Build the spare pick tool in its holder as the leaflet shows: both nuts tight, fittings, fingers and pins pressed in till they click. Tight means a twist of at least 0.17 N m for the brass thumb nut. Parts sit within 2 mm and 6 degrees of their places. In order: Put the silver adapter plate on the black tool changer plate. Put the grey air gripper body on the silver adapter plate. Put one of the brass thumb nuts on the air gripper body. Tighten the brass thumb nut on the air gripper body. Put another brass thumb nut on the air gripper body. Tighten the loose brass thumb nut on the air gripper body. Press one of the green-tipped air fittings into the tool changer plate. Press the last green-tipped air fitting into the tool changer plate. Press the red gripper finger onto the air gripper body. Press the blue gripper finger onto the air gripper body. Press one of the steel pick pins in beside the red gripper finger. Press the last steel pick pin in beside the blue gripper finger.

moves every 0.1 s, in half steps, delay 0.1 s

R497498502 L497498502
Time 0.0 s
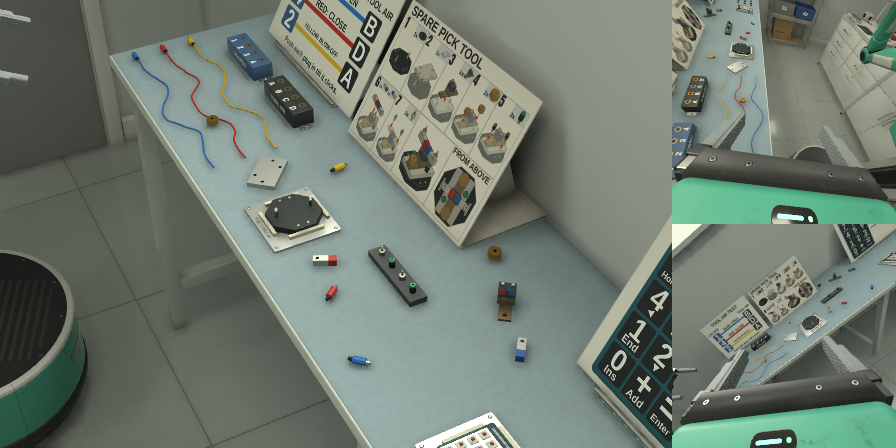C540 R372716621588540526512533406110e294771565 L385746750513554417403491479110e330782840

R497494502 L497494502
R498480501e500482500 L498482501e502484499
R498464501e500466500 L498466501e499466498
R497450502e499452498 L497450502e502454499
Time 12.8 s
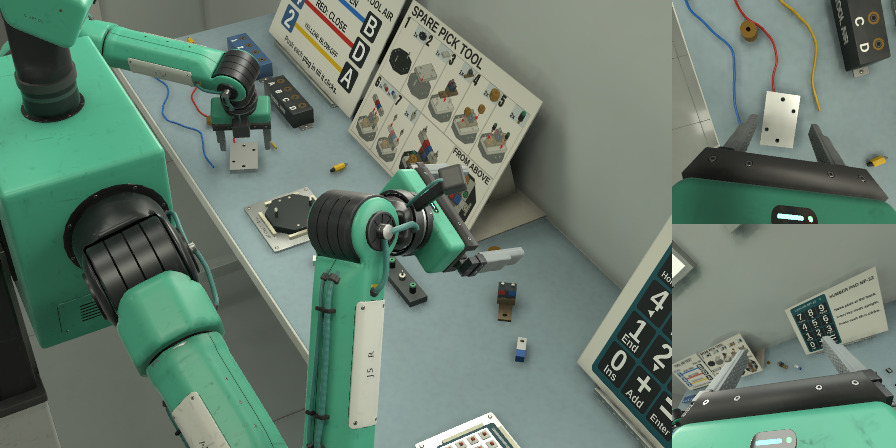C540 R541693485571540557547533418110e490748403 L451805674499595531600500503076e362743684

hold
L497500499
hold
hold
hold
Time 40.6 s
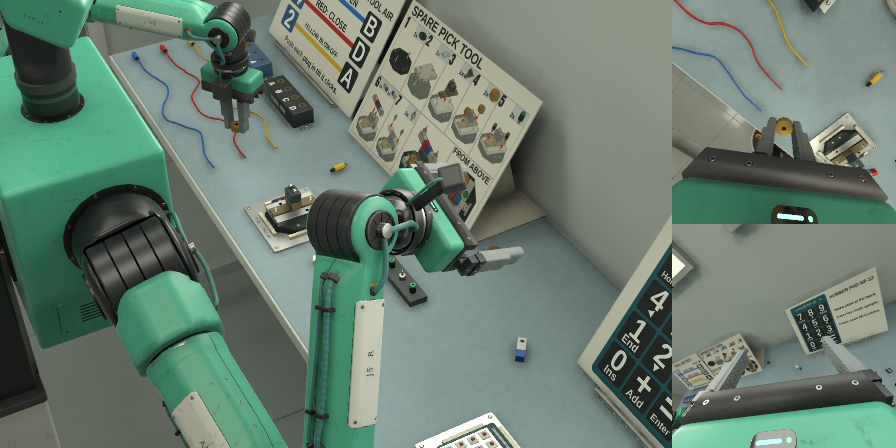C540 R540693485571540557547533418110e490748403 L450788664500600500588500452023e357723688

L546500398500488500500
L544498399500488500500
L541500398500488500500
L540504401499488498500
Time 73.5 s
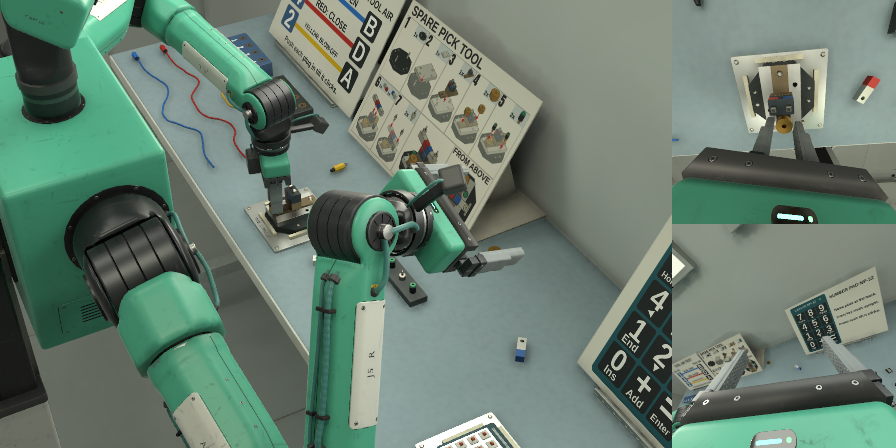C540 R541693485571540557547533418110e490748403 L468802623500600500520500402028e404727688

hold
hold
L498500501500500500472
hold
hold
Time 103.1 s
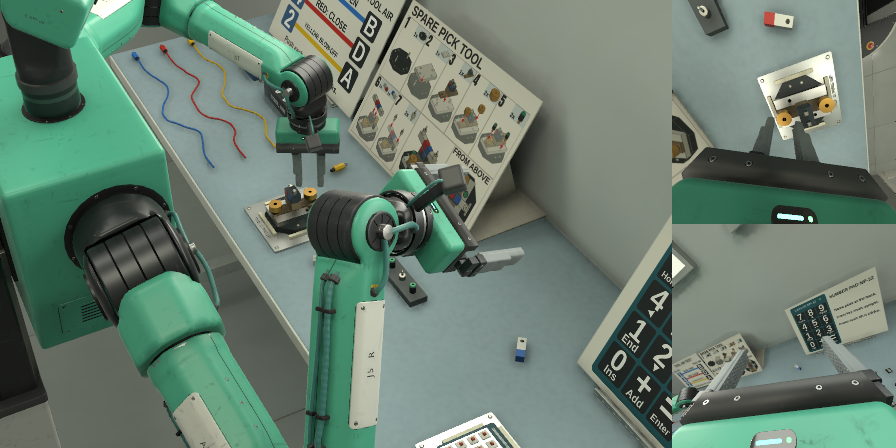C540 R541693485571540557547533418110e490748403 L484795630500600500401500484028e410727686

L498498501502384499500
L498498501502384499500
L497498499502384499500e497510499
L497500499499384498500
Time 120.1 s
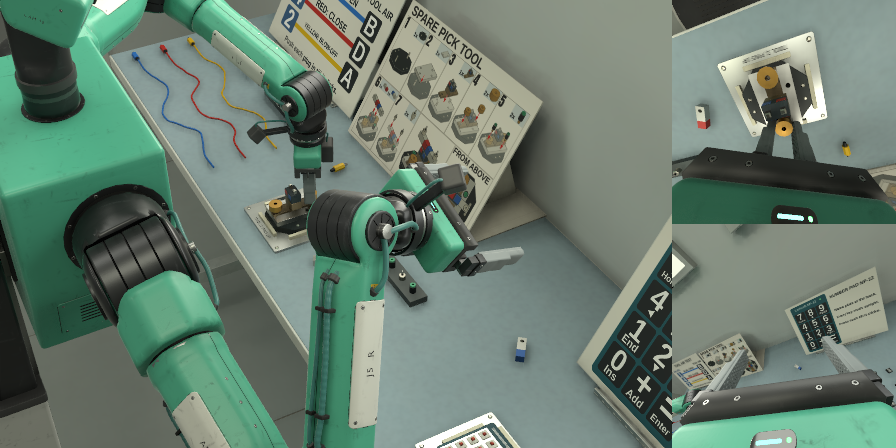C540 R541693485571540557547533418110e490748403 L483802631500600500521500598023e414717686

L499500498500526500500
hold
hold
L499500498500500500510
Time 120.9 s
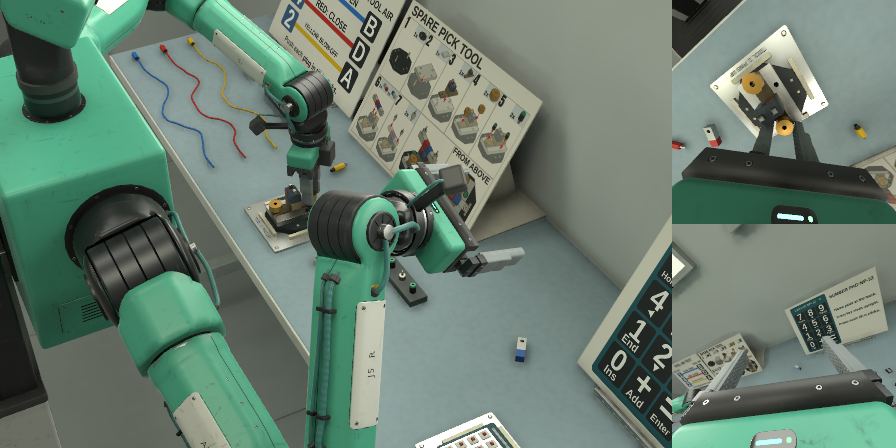C540 R541693485571540557547533418110e490748403 L484801630500600500519500598028e414717686

L497474499500394500500
L498478501500390500500e495496503
L498482501500390500500
L498482501500390500500
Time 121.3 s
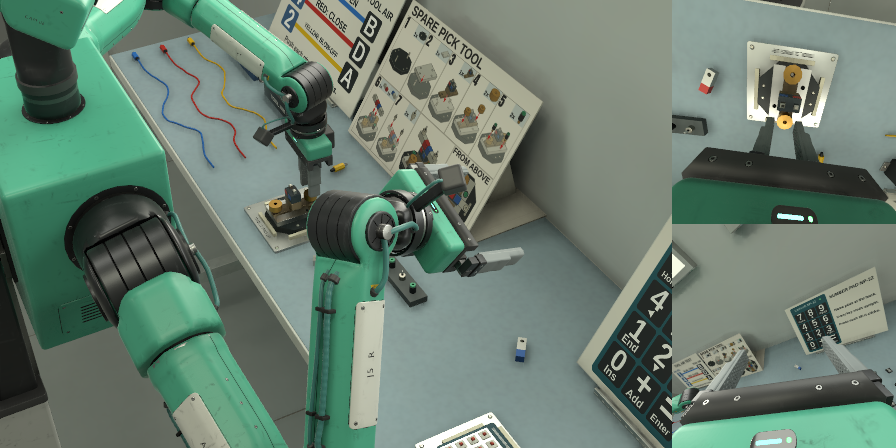C540 R541693485571540557547534418110e490748403 L484796630500600500442500582028e413717687

L496490500500392500500
L496496500500390500500
L498498501500390500500e500504500
L498498501502388499500
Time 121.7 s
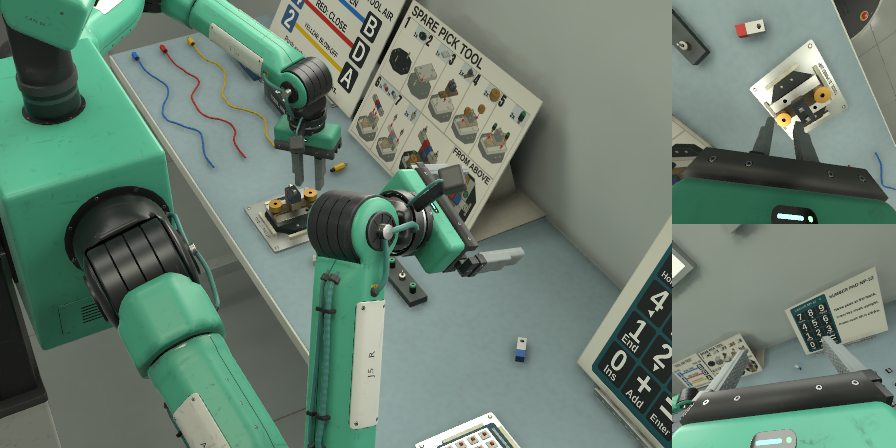C540 R541693485571540557547533418110e490748403 L484795630500600500401500514028e412718687

L498498501502392499500
L497500499500392500500
L497500499500390500500
L497500499500390500500
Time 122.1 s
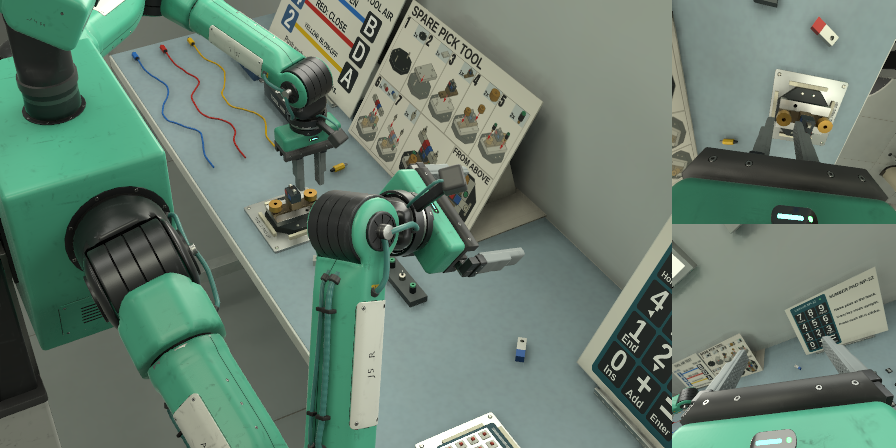C540 R541693485571540557547533418110e490748403 L484795630500600500422500438028e411721687

L498500501500390500500e499510498
L498500501502390499500
L497512499502390499500
L497524499500398500500e501520497
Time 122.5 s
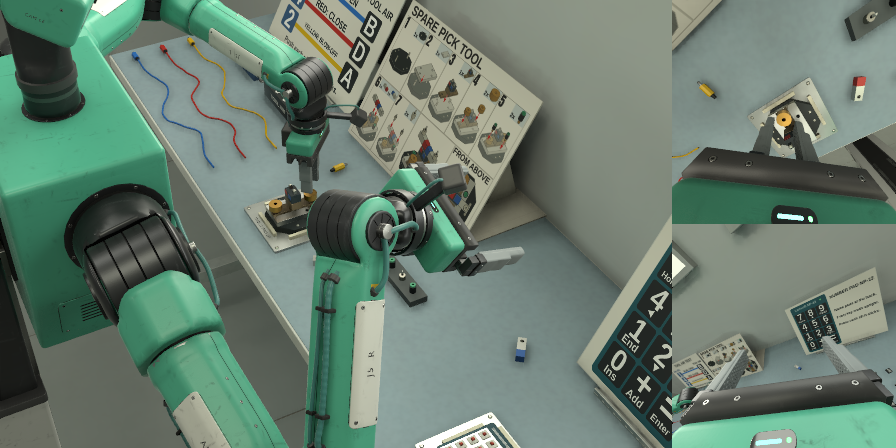C540 R541693485571540557547533418110e490748403 L484796630500600500482500402028e411723687

L498530501500436500500
L498530501
L497518499
hold
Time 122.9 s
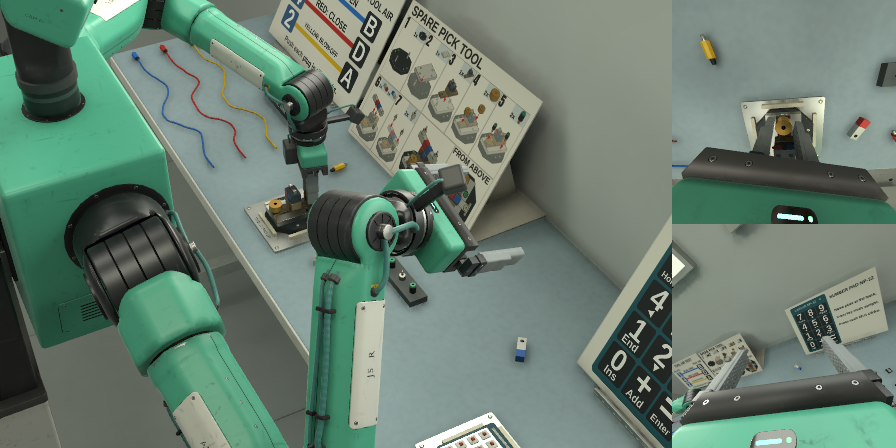C540 R541693485571540557547533418110e490748403 L484802630500600500520500402028e411727686

hold
L498498501500500500472
hold
hold
hold
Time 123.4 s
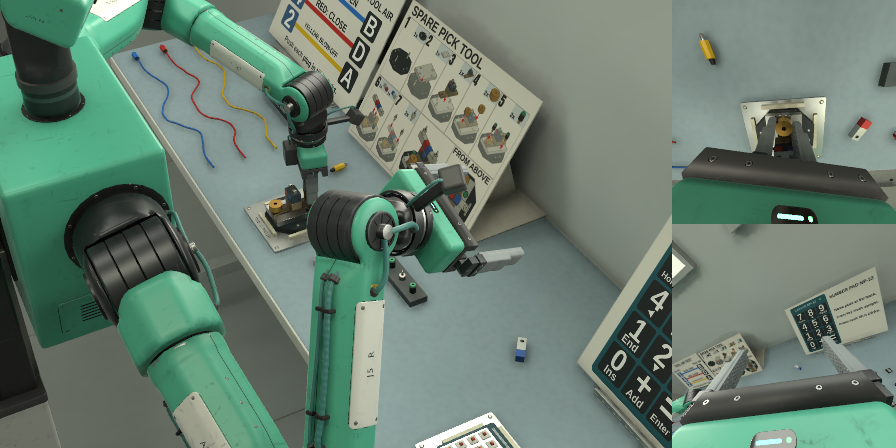C540 R541693485571540557547533418110e490748403 L484802631500600500520500402023e411727686

L497498499499508498500
L497498499499546498500
L497498499500586500500
L497498499500604500500e507486500
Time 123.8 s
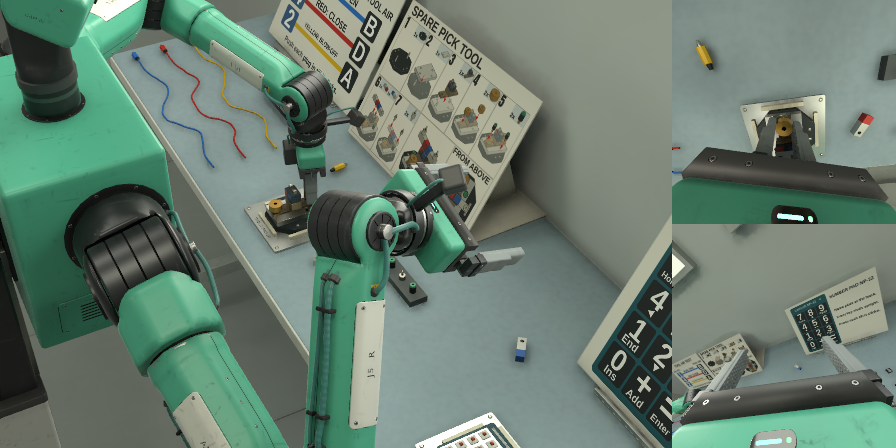C540 R541693485571540557547533418110e490748403 L484802631500600500497500400023e411726686

L497498499500608500500
L497498499500610500500
L497498499498610501500e507484500
L497498499498608501500
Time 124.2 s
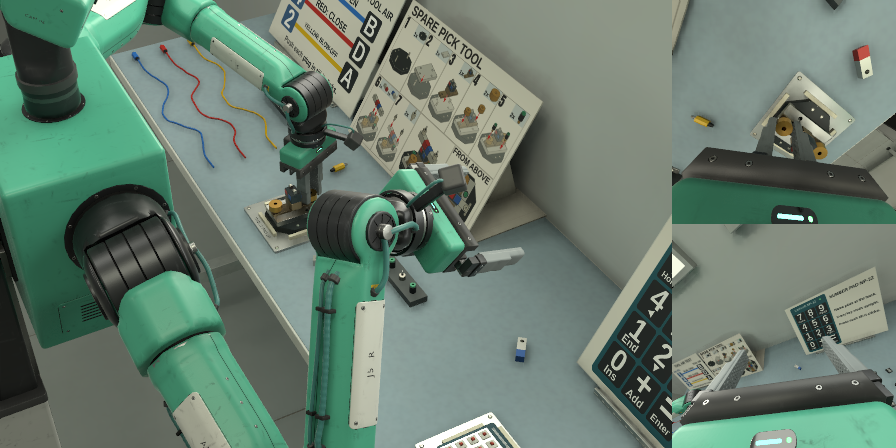C540 R541693485571540557547533418110e490748403 L484802631500600500433500426023e412724686

L497498499500610500500
L497498499498612501500
L499498498498610501500e509482499
L499498498500610500500
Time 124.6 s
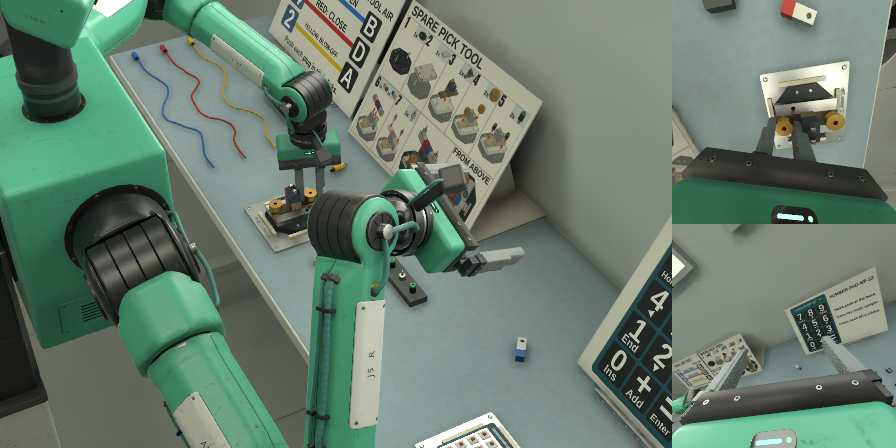C540 R541693485571540557547533418110e490748403 L484802631500600500400500497023e412721686

L499498498500602500500
L497498499500566500500
L498498501500528500500
hold
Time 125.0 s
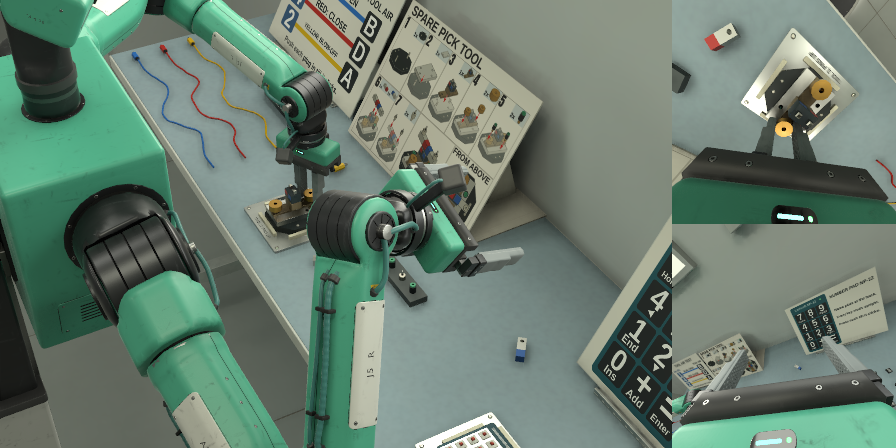C540 R541693485571540557547533418110e490748403 L483802630500600500421500561024e413719686

hold
hold
L500498500500502500510
L500498500500502500505
hold
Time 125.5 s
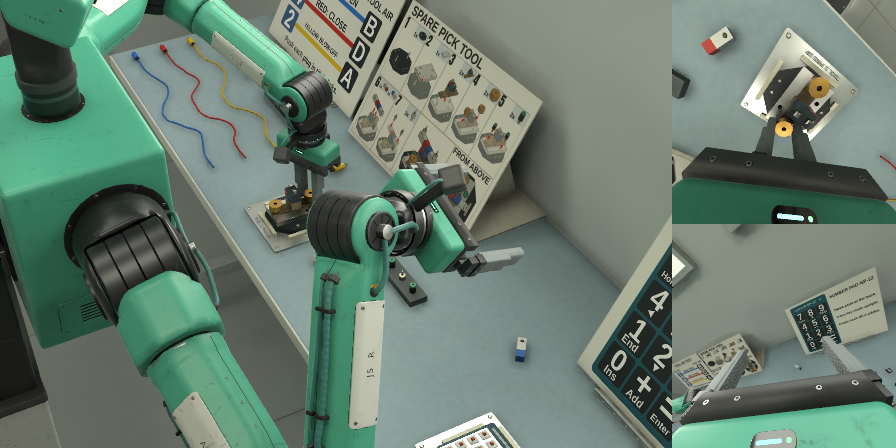C540 R541693485571540557547533418110e490748403 L483802630500600500421500562027e413719686

L497500499500500500500
hold
hold
hold
L498484501
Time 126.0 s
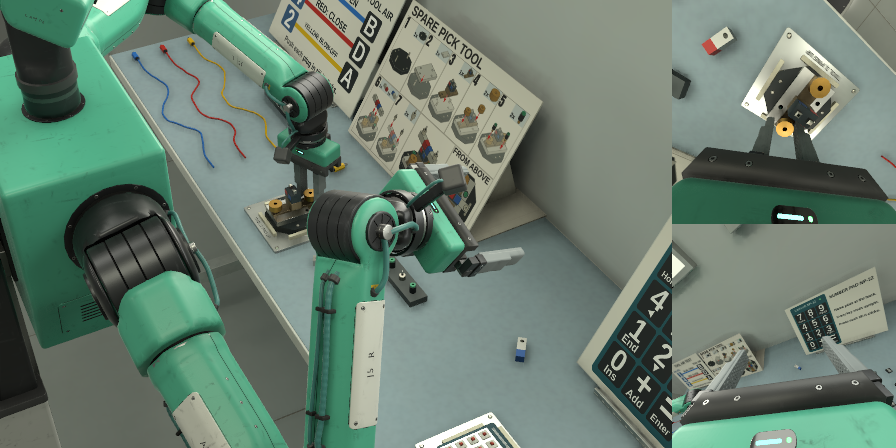C540 R541693485571540557547533418110e490748403 L484802630500600500422500562029e414719686

L498470501
L496458500
L498452497500498500500
L512454486500488500500
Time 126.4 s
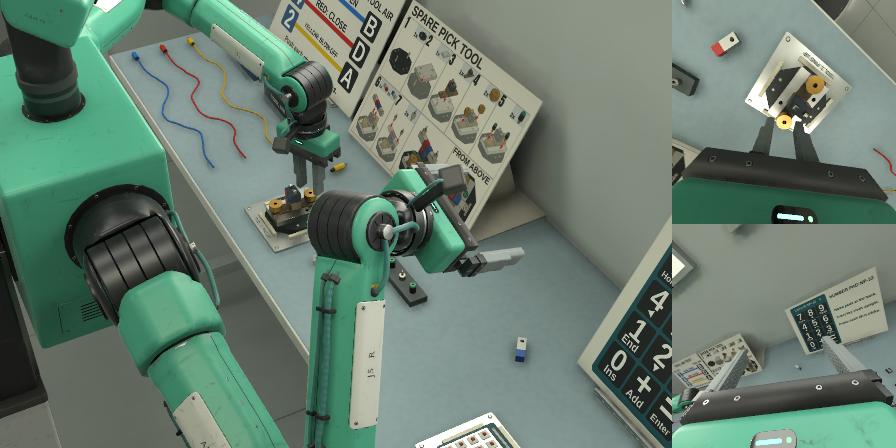C540 R541693485571540557547533418110e490748403 L484794630500600500421500562029e413715687

L527464467500474500500
L547478443500456500500e569490475
L563490427500442500500
L568496419500436500500
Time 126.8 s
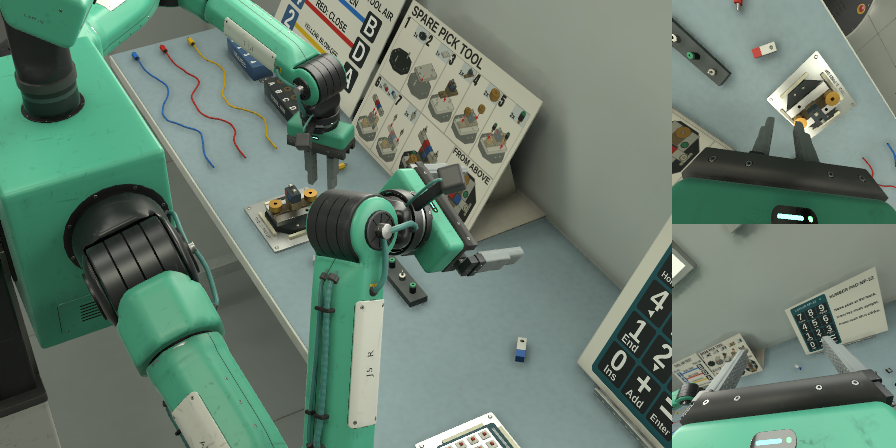C540 R540693485571540557547533418110e490748403 L491789621500600500409500541029e421714684

L568498419500434500500
L568498419499432498500
L564500421499434498500
L564506424500438500500
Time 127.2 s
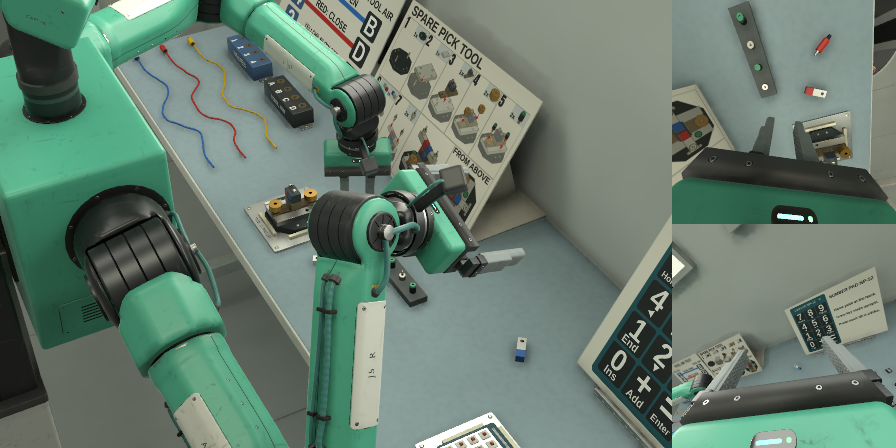C540 R541693485571540557547533418110e490748403 L508789602500600500401500487029e445717669

L557516433502446499500
L541532452501460497500
L523542472499476498500
L507538489499490498500
